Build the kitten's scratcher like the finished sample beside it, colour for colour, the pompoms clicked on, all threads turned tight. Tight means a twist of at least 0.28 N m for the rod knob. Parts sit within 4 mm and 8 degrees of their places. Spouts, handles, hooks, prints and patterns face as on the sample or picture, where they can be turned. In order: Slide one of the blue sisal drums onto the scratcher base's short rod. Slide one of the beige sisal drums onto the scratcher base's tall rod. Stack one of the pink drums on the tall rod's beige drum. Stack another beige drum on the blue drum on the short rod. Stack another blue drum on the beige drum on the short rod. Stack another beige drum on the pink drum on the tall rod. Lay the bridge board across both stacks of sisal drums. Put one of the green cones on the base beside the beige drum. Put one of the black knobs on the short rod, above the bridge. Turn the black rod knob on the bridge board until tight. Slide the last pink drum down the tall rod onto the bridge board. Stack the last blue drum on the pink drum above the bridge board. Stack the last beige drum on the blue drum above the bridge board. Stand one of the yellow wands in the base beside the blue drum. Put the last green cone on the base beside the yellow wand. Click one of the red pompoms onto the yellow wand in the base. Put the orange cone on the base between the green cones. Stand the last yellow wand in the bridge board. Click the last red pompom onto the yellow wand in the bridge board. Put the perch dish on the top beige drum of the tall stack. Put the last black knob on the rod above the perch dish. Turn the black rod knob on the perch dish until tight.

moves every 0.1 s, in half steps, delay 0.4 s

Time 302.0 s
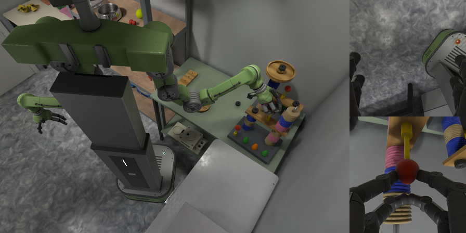C557 R619722406566569471540500592020t518482646i518518646m482506642r482494642e512718417 L299774415500600500591500541126t518574647i518426647m482426647r482574647e374724423

Ri498479492r500508496
Ri498479492
R500506500i498479492
R500502500t501515494i498479492m500492496
R500500500i498479492
Ri498479491
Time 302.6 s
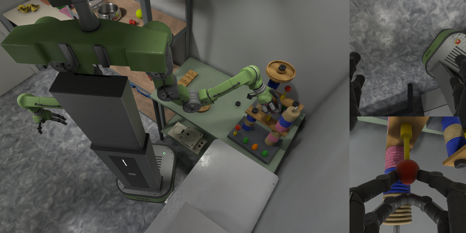C557 R618722406566569472540499592020t518482646i518518646m482506642r482494642e511718416 L299774415500600500591500541126t518574647i518426647m482426647r482574647e374724423

Ri498479491
Ri498479491
R498502499t500511496i498484494m500495497r500506497
Rt500504499i499494498m500498499r500502499
R500504500t500499500i500501500m500501500r500499500
R500504500t500499500i500501500m500501500
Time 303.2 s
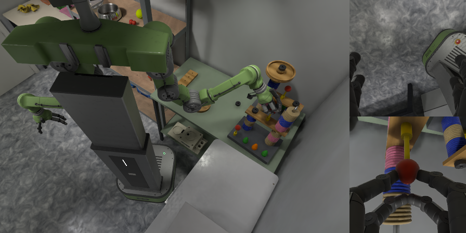C557 R619722406566570471540500592020t519482646i518518646m482506642r482494642e511718417 L299774415500600500591500541126t518574647i518426647m482426647r482574647e374724423

Rt500499500i500501500m500502500r500498500
Rt500498500i500501500m500502500r500498500
Rt500495500i500505500m500508501r500492501
Rt500491500i500508500m500515503r500485503
Rt500491500i500509500m500515504r500485503
Rt500497500m500511503r500489503
Rt500501500i500500501r500494501
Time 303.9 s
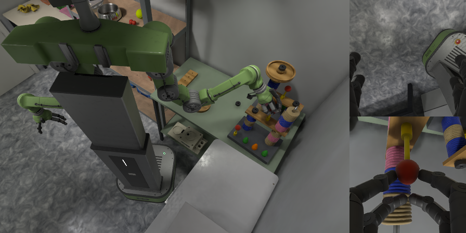C557 R618722406566569471540500592027t518479646i518521646m482509642r482491642e511718417 L299774415500600500591500541126t518574647i518426647m482426647r482574647e374724423

Ri500498500m500503501r500496501
hold
Rt500501500m500502500
Ri500499500
hold
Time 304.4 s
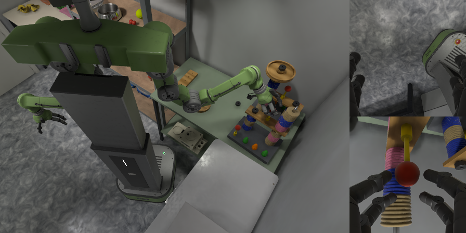C557 R619723406566570471540500592042t518471646i518530647m482525646r482474646e511718417 L299774415500600500591500541126t518574647i518426647m482426647r482574647e374724423

hold
hold
R497498500
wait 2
R496496502
R486486507t500502499i500497499m500497499r500504499
R471474512t500507499i500490498m500490498r500510498
R452468522502496504500t500502500i500497500m500497500r500503500
R436472535502490510500t500498501i500502501m500502501r500497501
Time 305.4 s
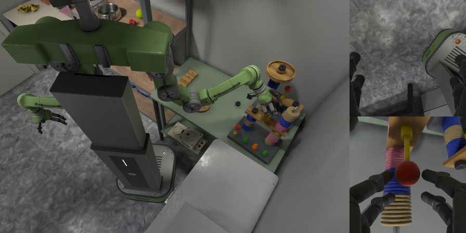C557 R618722406566570471540500592039t518473646i518527646m482528646r482473647e511718417 L299774415500600500591500541126t518574647i518426647m482426647r482574647e374724423

R426498547504484514500
R419526555506480518500
R418546559506478521500
R421554559507478522500i500501500
R422558560506478521500
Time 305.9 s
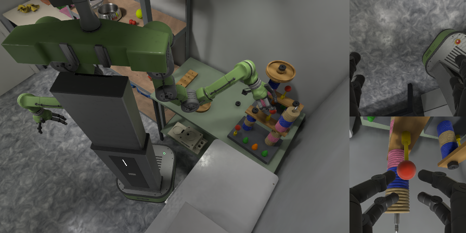C557 R610717411565572474537500593032t518475646i518523646m482523646r482477646e508718418 L299774415500600500591500541126t518574647i518426647m482426647r482574647e374724423

R424560558505476522500
R427562558503476524500
R428564557502476523500
R429564558502478523500
R428564557502478523500
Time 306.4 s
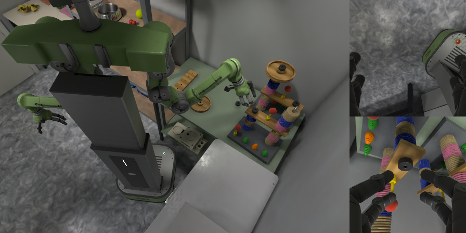C557 R589728425556582489519500598037t518473647i518526647m482526646r482474647e494721417 L299774415500600500591500541126t518574647i518426647m482426647r482574647e374724423

R429566558502478523500
R431566556500476521500
R431568556499476520500
R432566555497478521500
R432568555497478521500
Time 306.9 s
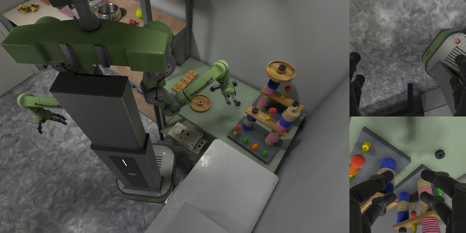C557 R570744441540592500499501600037t518473647i518526647m482526646r482474647e483724415 L299774415500600500591500541126t518574647i518426647m482426647r482574647e374724423

R433568556497476521500
R435570555496476520500
R436570553496478520500
R440570551496480520500
R447568547494480519500
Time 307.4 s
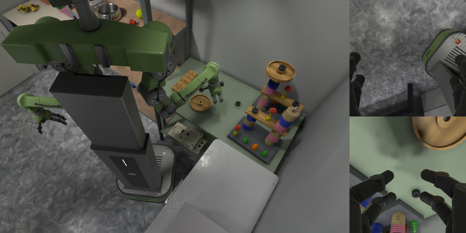C557 R552761455522597504479501598037t518473647i518526647m482526646r482474647e477725413 L299774415500600500591500541126t518574647i518426647m482426647r482574647e374724423

R461558533495484515500
R475546520497488510500
R488526508
R497508503
hold
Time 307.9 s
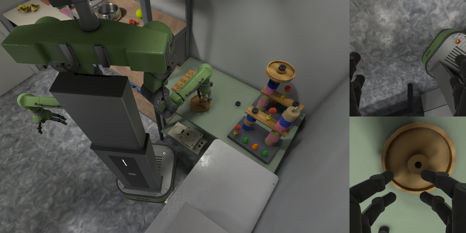C557 R535780469505600501460501592037t518473647i518526647m482526646r482474647e478726414 L299774415500600500591500541126t518574647i518426647m482426647r482574647e374724423

hold
hold
hold
hold
R501500498
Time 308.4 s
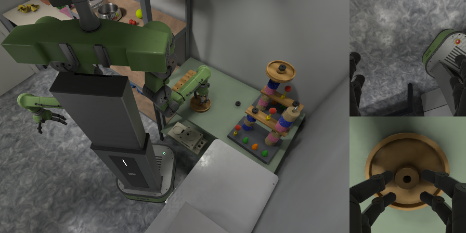C557 R532786472500600499456501590037t518473647i518526647m482526646r482474647e479727416 L299774415500600500591500541126t518574647i518426647m482426647r482574647e374724423

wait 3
R501514498
R501528498
R501536498
R498532499
R500518500
hold
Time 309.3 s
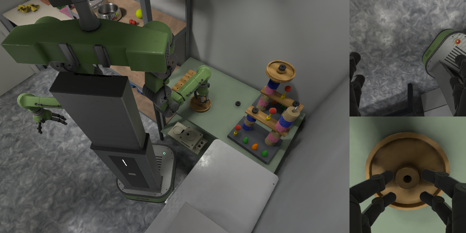C557 R532787471500600500456500590037t518473647i518526647m482526646r482474647e479727416 L299774415500600500591500541126t518574647i518426647m482426647r482574647e374724423

hold
hold
R500502497t500505500i500495500m500495500r500505500
hold
R501502498t500505500i500495500r500505500
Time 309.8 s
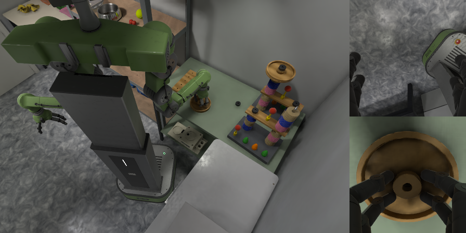C557 R532793471500600500456501590037t518473647i518526647m482526646r482474647e479727416 L299774415500600500591500541126t518574647i518426647m482426647r482574647e374724423

Rt500505500i500495500m500495500r500505500
R500500500t500505500i500495500m500495500r500505500
Rt500501500i500500499m500499500r500501500
Rt500506498i500491497m500492497r500509497
Rt500512495i500482493m500483493r500518493
R501486498t500516493i500476490m500477490r500524490
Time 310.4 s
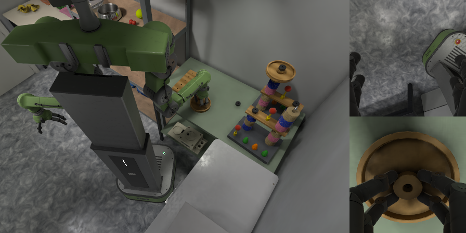C557 R532793471500600500456500590026t518480647i518521647m482521647r482479647e479727415 L299774415500600500591500541126t518574647i518426647m482426647r482574647e374724423

R505462497i500478491
R516438490502500501500r500521491
R532420478
R546412465
R556408459
R562410455
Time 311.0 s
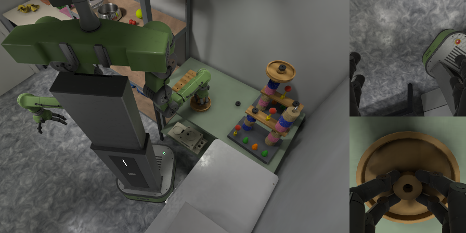C557 R532790471500600500456500590019t519483646i518518646m482518646r482482646e479727415 L299774416500600500591500541126t518574647i518426647m482426647r482574647e374724423

R565412455
R566412454
R564414452
R566416451
R567416449
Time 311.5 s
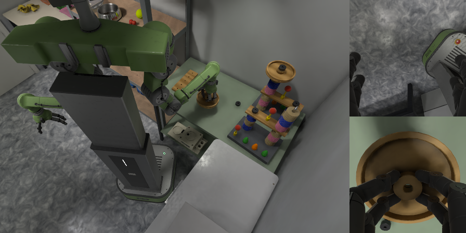C557 R543769463500600501456499590019t519483646i518518646m482518646r482482646e483724418 L299774415500600500591500541126t518574647i518426647m482426647r482574647e374724423

R567416447
R567418447
R567418447
R568418448
R568420445
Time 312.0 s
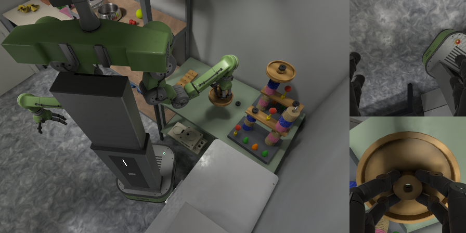C557 R560747451500600501456499590019t519483646i518518646m482518646r482482646e495712421 L299774415500600500591500541126t518574647i518426647m482426647r482574647e374724423

R568422445
R568422445
R568424445
R569426444
R571428442
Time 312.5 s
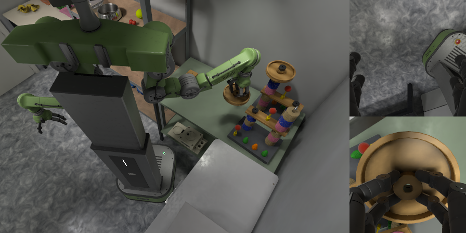C557 R578727437499600500456499590019t519483646i518518646m482518646r482482646e508692420 L299774415500600500591500541126t518574647i518426647m482426647r482574647e374724423

R572428440
R572430440
R572430440
R573434439
R576438436
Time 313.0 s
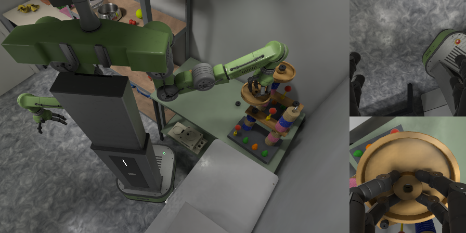C557 R596707423499600500456499590019t519483646i518518646m482518646r482482646e525672417 L299774415500600500591500541126t518574647i518426647m482426647r482574647e374724423

R577446434
R574460435
R570484439
R557508452
R533530473
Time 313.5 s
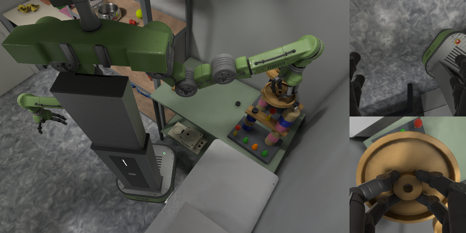C557 R615691407498600500455499590019t519483646i518518646m482518646r482482646e544654410 L299774415500600500591500541126t518574647i518426647m482426647r482574647e374724423

R512538492
R502528501
hold
hold
hold
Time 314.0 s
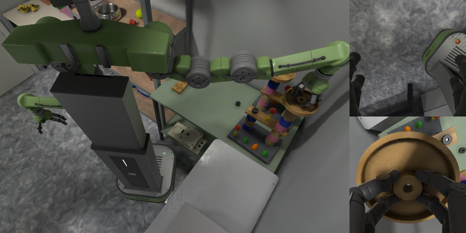C557 R631688394499600500456499590019t519483646i518518646m482518646r482482646e558646403 L300774415500600500591500541126t518574647i518426647m482426647r482574647e374724423

hold
hold
R494498500i501479491m501479491r501521490
hold
hold
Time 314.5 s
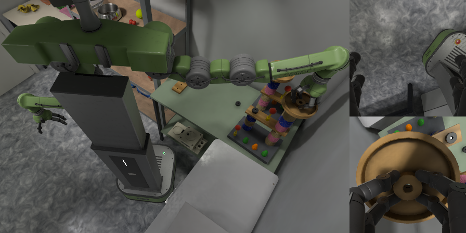C557 R632692394500600500456500590019t519483646i518518646m482518646r482482646e558649403 L299774415500600500591500541126t518574647i518426647m482426647r482574647e374724423

Ri501479491m501479491r501521491
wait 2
R496504502
R496512502i501479491m501479491r501521491
R496518502i501479491m501479491r501521491
R497520500i501479491m501479491r501521491
R497522500i501479491m501479491r501521491
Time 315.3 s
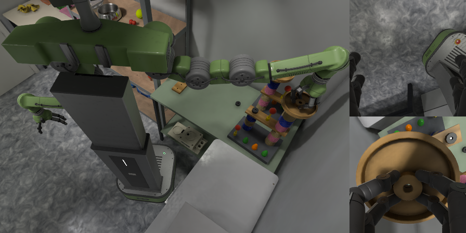C557 R631692394500600500456500590019t519483646i518518646m482518646r482483646e558650403 L299774415500600500591500541126t518574647i518426647m482426647r482574647e374724423

R497522500i501479491m501479491r501521491
R497522500i501479491m501479491r501521491
R497520500i501479491m501479491r501521491
R496522502i501479491m501479491r501521491
R496520502i501479491m501479491r501521491
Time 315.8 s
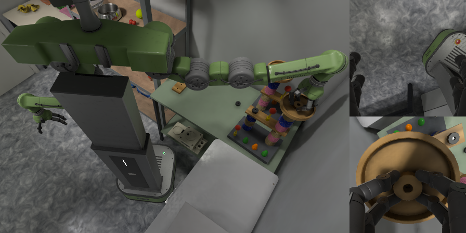C557 R631697394500600500456500590019t519483646i518518646m482518646r482483646e557654403 L299774415500600500591500541126t518574647i518426647m482426647r482574647e374724423

R496512502i501479491m501479491r501521491
Ri501479491m501479491r501521491
R496498502i501479491m501479491r501521491
Ri502479491m502479491r502521491
Rt499512495i501482493m501482493r501518493
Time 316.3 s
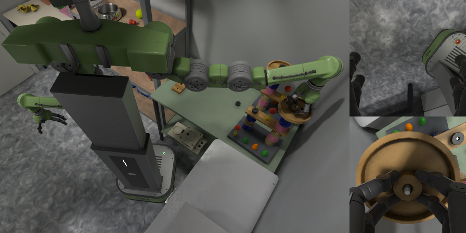C557 R631703394500600500456500590019t519483646i518518646m482518646r482482646e557659403 L299774415500600500591500541126t518574647i518426647m482426647r482574647e374724423

Rt500505499i501492498m501492498r501508498
R496496502t500499500i500501500m500501500r500499500
R497494500
Rt500499500i500502500m500502500r500499500
Rt500499500i500502500m500502500
Rt500496500i500504500m500504500r500496500
Rt500493500i500506500m500506500r500494500
Rm500504500r500494500
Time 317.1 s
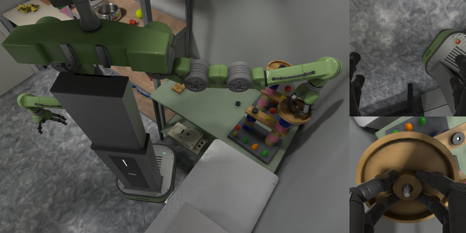C557 R631703394500600500456500590023t519480646i518520646m482520646r482480646e557659403 L299774415500600500591500541126t518574647i518426647m482426647r482574647e374724423

R497496500t500498500i500502500r500498500
R497482500t499498500i500503500m500503500r500497500
R496462502
R488438511500498500500t500498500
R476426522
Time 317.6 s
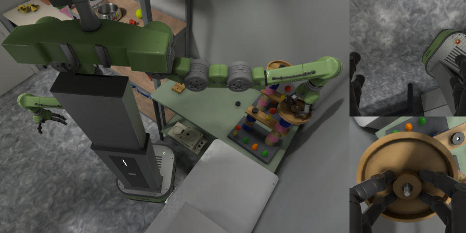C557 R631703394500600500456500590036t519474646i518526646m482525646r482474647e557659403 L299774415500600500591500541126t518574647i518426647m482426647r482574647e374724423

R455446546500496500500
R436482569500496500500
R428520581500496500500
R430538582500496503500
R432554579500496503500
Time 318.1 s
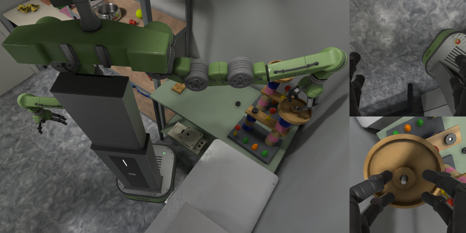C557 R629692396500600500455500589041t519472646i518528646m482528646r482472647e556652404 L300774415500600500591500541126t518574647i518426647m482426647r482574647e374724423

R437560577500496503500
R442566574500496503500
R445570571500494503500
R447574571
R450574571502496501500
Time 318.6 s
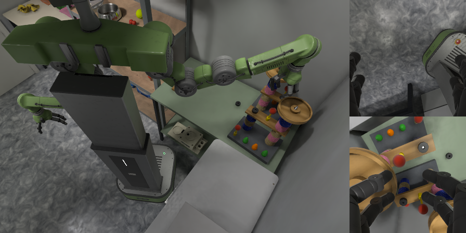C557 R613696415501600500452501588041t519472646i518528646m482528646r482472647e541662414 L299774415500600500591500541126t518574647i518426647m482426647r482574647e374724423

R455578572502496501500
R457580569500494500500
R461582567
R465584565500496500500
R471586565502496501500
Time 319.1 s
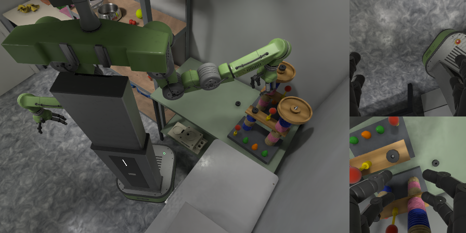C557 R600714433500600500448500586041t519472646i518528646m482528646r482472647e529679421 L299774415500600500591500541126t518574647i518426647m482426647r482574647e375724423

R478588563502496501500
R485590561500496500500
R489594559501494498500
R499594557
R508596552501496498500
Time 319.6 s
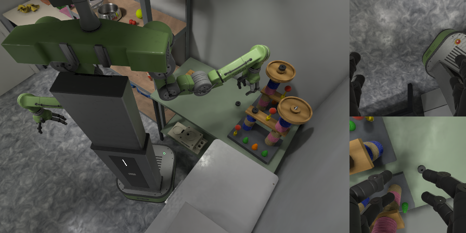C557 R590735451500600499445500584041t519472646i518528646m482528646r482472647e521698428 L299774415500600500591500541126t518574647i518426647m482426647r482574647e374724423

R520596544501496498500
R531598537501496498500
R540594527
R545588515
R537572506
